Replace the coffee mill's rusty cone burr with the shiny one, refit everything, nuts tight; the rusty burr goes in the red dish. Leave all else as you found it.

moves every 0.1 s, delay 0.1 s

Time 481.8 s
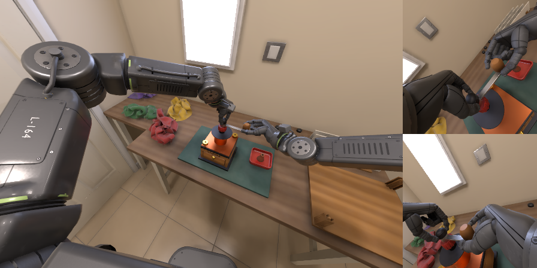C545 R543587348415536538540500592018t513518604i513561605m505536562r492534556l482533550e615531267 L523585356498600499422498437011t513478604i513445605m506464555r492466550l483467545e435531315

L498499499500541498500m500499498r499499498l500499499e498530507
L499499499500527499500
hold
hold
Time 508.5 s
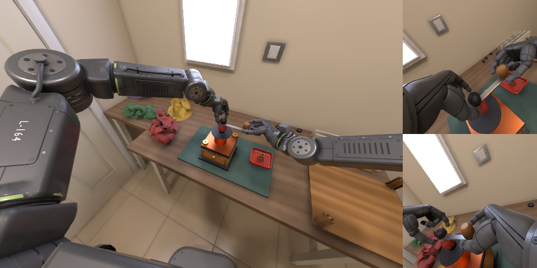C545 R543586348414536537540500592017t512518604i513561605m505536562r492534556l482533550e615531267 L522584357532593485449503414025t513486605i512434605m505464562r492467556l482467550e429527313

L495504498485468465500
L497505496487472462500
L497506496489475462500
L498505497493476464500
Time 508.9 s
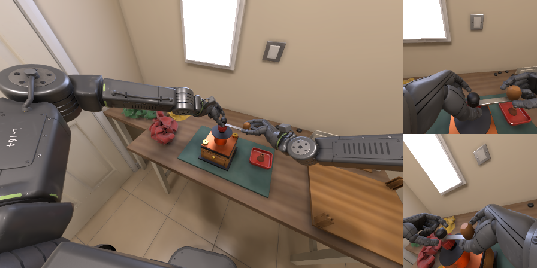C545 R543586348415536537540500592017t512518604i513561605m505536562r492534556l482533550e615531267 L522585356572569489484502401025t513486605i512434605m505464562r492467556l482467550e418540312

L499504499497478468500
L500502499500480472500
L501501499502482475500
L502502499502484478500e505561489
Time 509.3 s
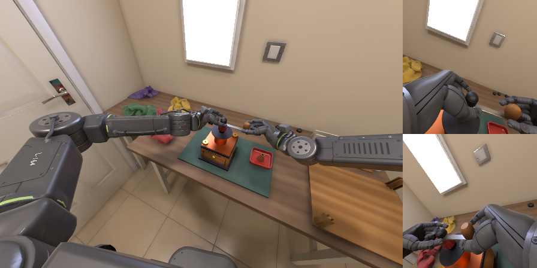C545 R543586348415536537540500592017t512518604i513561605m505536562r492534556l482533550e615531267 L523586356591541508508501400025t513486605i512434605m505464562r492467556l482467550e413566310

L502502499502485480500e509559487
L501502499501489485500e510550487
L500501500501493491500
hold
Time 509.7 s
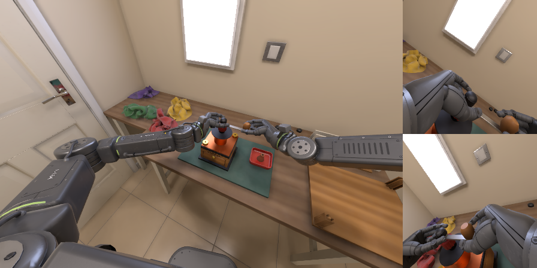C545 R543586348415536537540500592017t512518604i513561605m505536562r492534556l482533550e615531267 L524586357595523521521500402025t513486605i512434605m505464562r492467556l482467550e415582306

hold
L499500499500499499500
hold
hold
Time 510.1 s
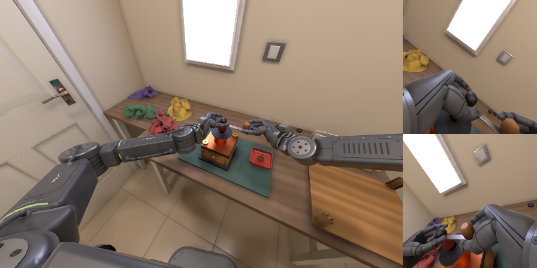C545 R543586348415536538540500592017t512518604i513561605m505536562r492534556l482533550e615531267 L524586357595522522523500403025t513486605i512434605m505464562r492467556l482467550e416584305

L500499499t500497500i501503500
L501500499t500495500i501505500
L502500500e504506499
L502500500t500495500i500504500e505508498
L502500500t500496500i500504500e505507499
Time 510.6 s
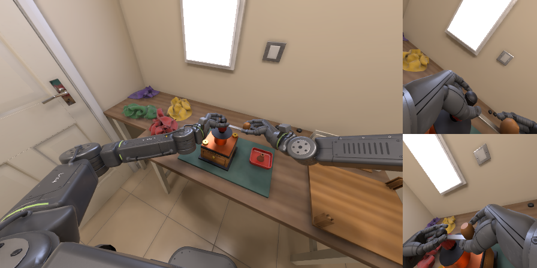C545 R543586348415536538540500592017t512518604i513561605m505536562r492534556l482533550e615531267 L524586357595522522523500403018t513482605i513439605m505464562r492467556l482467550e417585305

L502500499t500496500i500504500e504504500
L502500499t500496500i500504500e503502501
Lt499495500i499504500e503501501
L502500499t499498500i499504500
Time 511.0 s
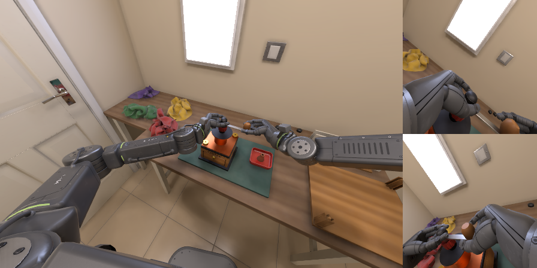C545 R543586348415536538540500592017t512518604i513561605m505536562r492534556l482533550e615531267 L525586357595522522523500403012t513478605i513443605m505464562r492467556l482467550e417586305

Lt500501500i500504500
Li501505500
L502500499500501500500i501505500
L502500499500505500500i501505500
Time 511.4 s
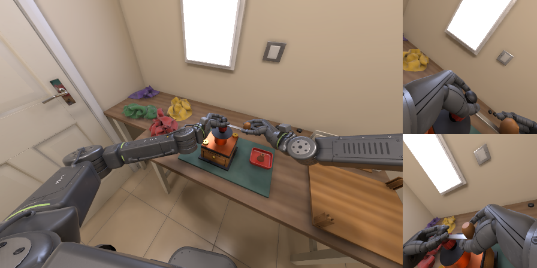C545 R543586348415536538540500592017t512518604i513561605m505536562r492534556l482533550e615531267 L525586357595522522523500403010t513478605i513448605m505464561r492467556l482467550e418586305

L502500499500511500500t500498500i500502500
L502500499500516500500t501481494i502516493m500500501r500500499l501500499
L502500499500519500500t504466484i506530482m500500498r500500497l501500498
L501499499500521500500t506458475i510538471m500500498
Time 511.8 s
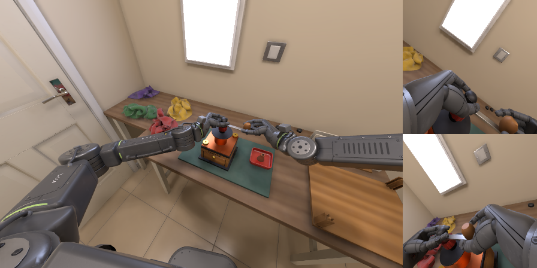C545 R543586348415536538540500592017t512518604i513561605m505536562r492534556l482533550e615531267 L525586357597522510510500400005t513475604i513452605m505464560r492467555l482467550e415582305

L500499499500521500500t505463478i508534476m500500498l501500498
L499498499500521500500t503470486i506526485m500500498r500500498l501500498
L498498499500521500500t503468482i506528482m500500498r500500498
Rt500501500 L498497499500521500500t504464479i507530479r500500498l500500498
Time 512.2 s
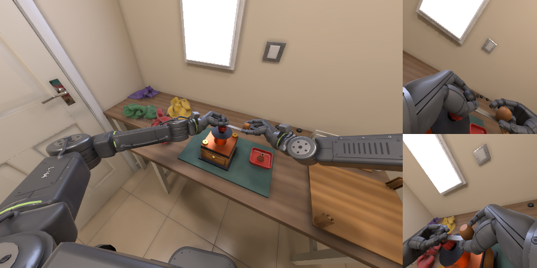C545 R543586348415536537540500592019t512516604i513561605m505536562r492534556l482533550e615531267 L526587356596522485485500401002t514472603i514455603m505461555r492467552l483467547e413571308

L498497499500520500500t504462477i507531477r500500498l500500498
Rt500503500 L498497499500514500500i507530478m500502500r500500498
Rt499505500 Li506529479r500500498l500500498
Lr500499498l500499498
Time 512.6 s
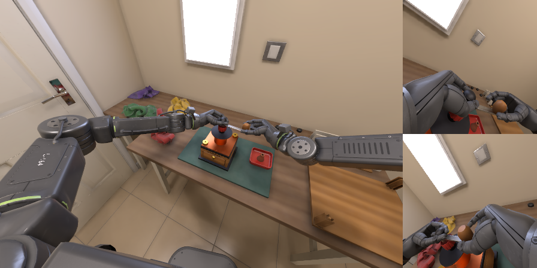C545 R543586348414536537540500592022t514514605i513561605m505536562r492534556l482533550e614531266 L525587355592521466465500406001t515472603i515457602m505461552r492467550l482467545e415561311

Rt498507499
Rt498507499
Rt498507499 L498497499
Rt498507499 L498497499500503500500t503462476r499499499l500499499
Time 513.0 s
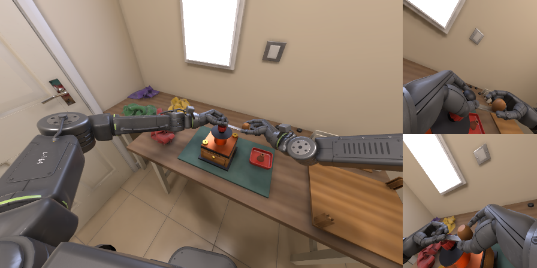C545 R543586347415536537540500592020t514516605i513561605m505536562r492534556l482533550e614531266 L525587355591521465465500406001t515473603i515457602m505461552r492466548l482466543e415561311

Rt498507499 L498497498500507500500
Rt499507499 L498497498500509501500
hold
Li506529480r500499500
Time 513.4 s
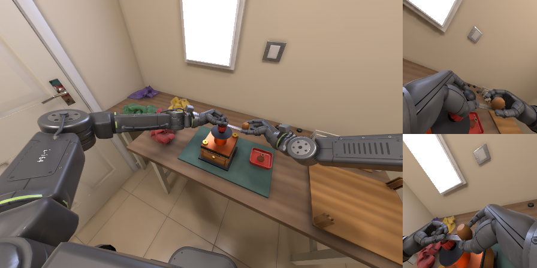C545 R543586347415536537540500592019t512517605i513561605m505536562r492534556l482533550e614531266 L525587355589521459458500409001t515473603i515457602m505461551r491465547l482465543e417558312

Rt500507499
hold
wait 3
Rt501506498
hold
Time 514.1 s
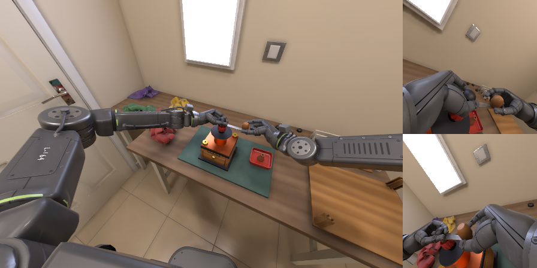C545 R543587347414536537540500592017t512519604i513561605m505536562r492534556l482533550e614531266 L525587355588522458457499410001t516472603i515457602m505461551r491464547l482465543e417557312

hold
Rt501505499
L498497498501502500500
Rt501504499 L498497498501506500500
L498497498501509500500
Rt501504500
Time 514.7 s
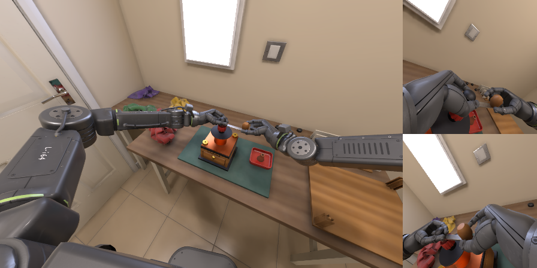C545 R543587347415536538540500592018t512518604i513561605m505536562r492534556l482533550e614531266 L525587355586521454453500412001t516472603i515457602m505461551r491464547l482465543e418556313

L498497499500505501500
Rt502506500
Lt502461475i506528480
hold
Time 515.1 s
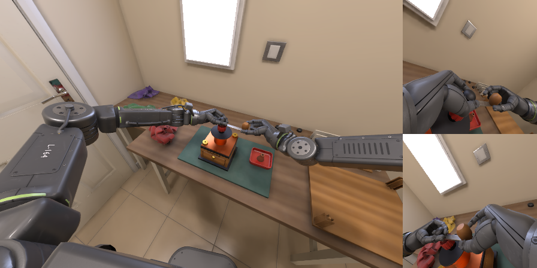C545 R543587347415536537540500592018t513518605i513561605m505536562r492534556l482533550e614531266 L525587355584522451450500414000t516472603i515457602m505462550r491464547l482465543e420555314

hold
L498497498500503500500
L498497498500508500500
Rt501505499 L498497498501508500500
L498497499501506501500
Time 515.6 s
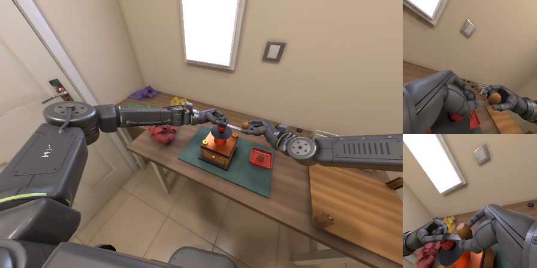C545 R543587347415536537540500592018t513518605i513561605m505536562r492534556l482533550e614531266 L525587355582521447446500416000t516472603i515457602m505462550r491464547l482465543e422555314

hold
hold
hold
Rt501505498 L497496499500505500500
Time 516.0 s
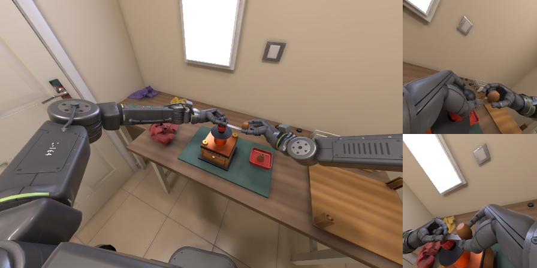C545 R543587347415536538540500592018t513518605i513561605m505536562r492534556l482533550e614531266 L525587355580522444443500418000t516472603i515457602m505462550r491464547l482465543e422554315

L497496499500509500500
hold
hold
Rt501506499
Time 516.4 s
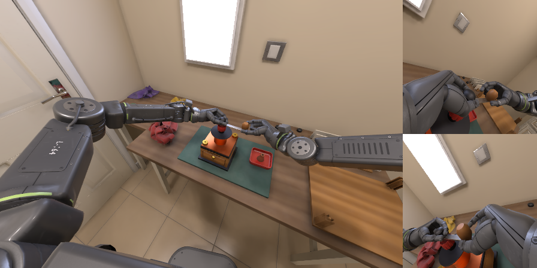C545 R542587347415536538540500592019t513517604i513561605m505536562r492534556l482533550e614531266 L525587354576521439437500422000t516471603i515457602m505462549r491464547l482465543e425554315

Lt501462475i506528481
hold
Rt501507500
L499499498500500500500
Rt500507500
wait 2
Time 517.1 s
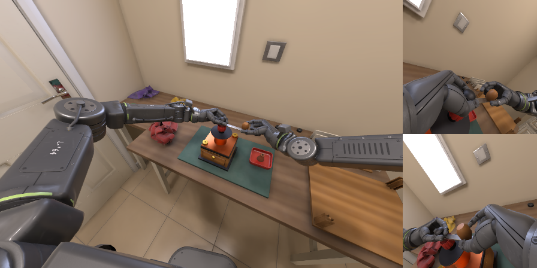C545 R543587347415536537540500592018t512518605i513561605m505536562r492534556l482533550e614531266 L525587354576521439438500422000t516472603i515458602m505462549r491464547l482465543e425554316

Rt501506499 L499499499500500500500
hold
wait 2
Lt500471485i504520488m500500502
Rt502505498 L498497498500502501500t499491497i501506497m500500501
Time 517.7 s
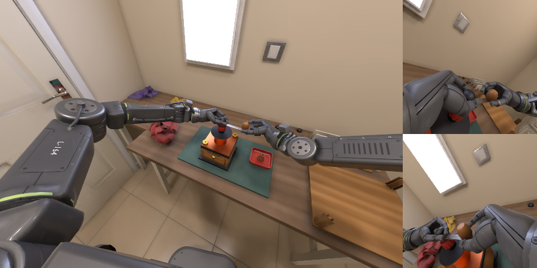C545 R543587347415536537540500592017t512519605i513561605m505536562r492534556l482533550e614531267 L525587355577521439438500421000t516472603i515458602m505462549r491464547l482465543e425554316

L497496499t500501500i500499500
L497496499501502501500t500501500
Lt500501500i500500499
Rt501501500 Lt500501499i500500499
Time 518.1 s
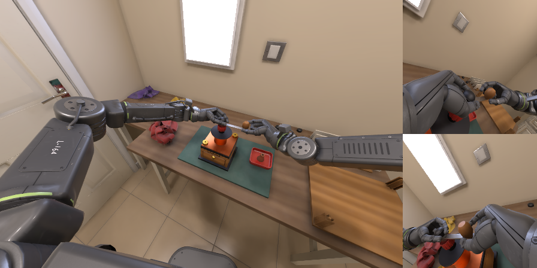C545 R543586348415536538540500592013t513522603i513561605m505536562r492534556l482533550e615531266 L525586355575522438437500423004t516474604i514453603m505462550r491464547l482465543e425553316

Lt499506500i499494500m500500503r500500501l500500501
Rt499496501 Lt498512501i499484502m500501508r500503503l500501503
Li499480502m500501506r500501505l501502505
Rt499496501 Lt498507501i499488501m500502507r500501503
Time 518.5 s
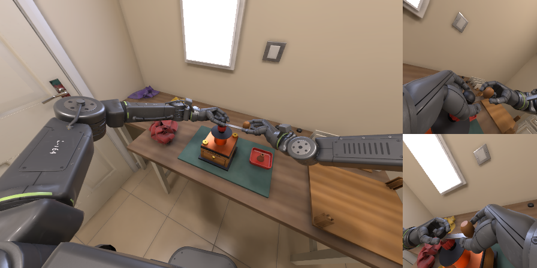C545 R543586348415536538540500592016t513520604i513561605m505536562r492534556l482533550e615531267 L525586355575522438436500423020t514484604i513439605m505463556r491466550l482467545e426553316

Li500496500m500500505r500500502l500500502
Li500501500m500500506r500500502l500500501
Lm500499505l500500501
Lr500500502
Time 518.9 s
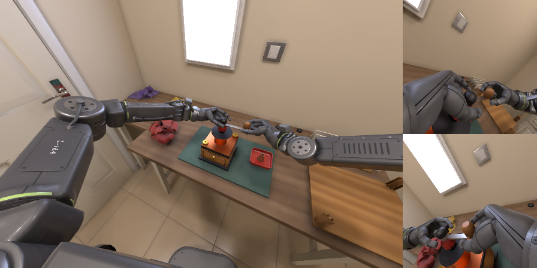C545 R543586348415536538540500592018t513518604i513561605m505536562r492534556l482533550e615531267 L524586355575522438437500423025t513487605i513435605m505464561r492466553l482467548e426553316

Rt500496500i500503500 L499499499m500499504r500500502l500500501
Rt500495500i500505500 L499499499l500500501
L499499500l500500502
L498499500r500500501
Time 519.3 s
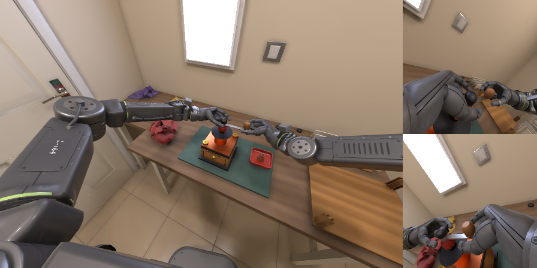C545 R543586348415536538540500592024t513514604i513565605m505536562r492534556l482533550e615531267 L524586355575522438436500423025t513487605i513435605m505463564r492466555l482467549e426553316

L497498500500499500500t500503500i500496500m501499501
L492497502500496500500t500507500i500493500
R502498498t500497500i500503500 L487496504500491500500m500500498
R510495494t500493500i500506500 L482495506500487500500
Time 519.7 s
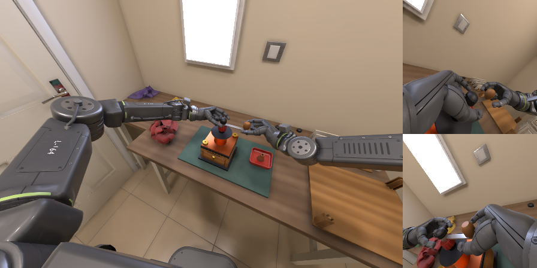C545 R543586348414536537540500592026t513513604i513567605m505536562r492534556l482533550e615531266 L522586356578522441440500420033t513492605i513429605m506463565r492466556l482467550e423553315

R520490489t500497500i500502500 L476493507500484500500
R531486484500501500500t500494500i500506500 L469488507500482500500t500507500i500494500
R538483481t500490500i500510500 L462483505500480501500t500512500i500488500
R538483480t500485500i500515500 L455477503501481501500t500516499i500485499
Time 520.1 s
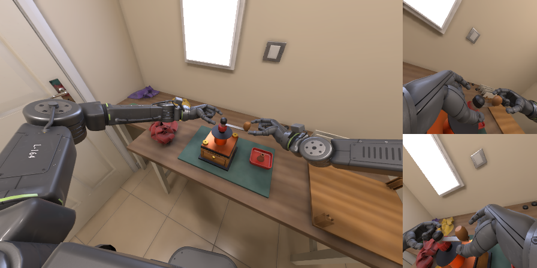C545 R552582343415536538541500591038t513505605i513575606m505536562r492534556l482533550e621531255 L513582360588522459458500409044t513499605i513422605m505463563r492466556l482467550e411551309

R535484482t500484498i500514498 L450474500501482502500i500489498
R530487485t500490498 L451474499501484502500
R525489488 L456475499500486502500
R519491491 L463479499500489502500
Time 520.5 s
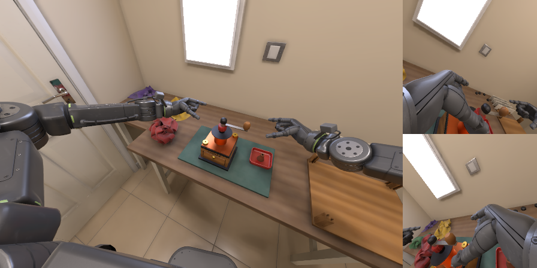C545 R564578339415536538541500591058t513490603i513585605m505536562r492534556l482533550e627536241 L496574361594525478477500403059t513510603i513414605m505463563r492466556l482467550e397546299

R515493493 L469482499500491501500
L476486499501493501500
R504498497 L482490499500495501500
L489494499500497501500
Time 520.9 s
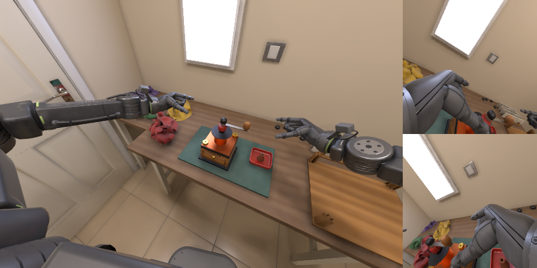C545 R567576337415536538541500591058t512490603i513585605m505536562r492534556l482533550e629539236 L487569361596526487487500401059t513510603i513415605m505463563r492466556l482467550e391542292

hold
hold
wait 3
L500499499
R500498498 L501499499
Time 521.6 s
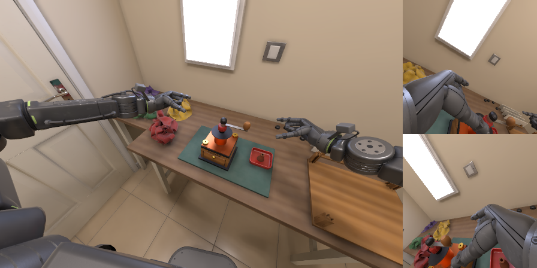C545 R567576337415536538541500591058t512490603i513585605m505536562r492534556l482533550e629539236 L486568361596527488488499401059t513510603i513415605m505463563r492466556l482467550e391541291

hold
hold
hold
hold
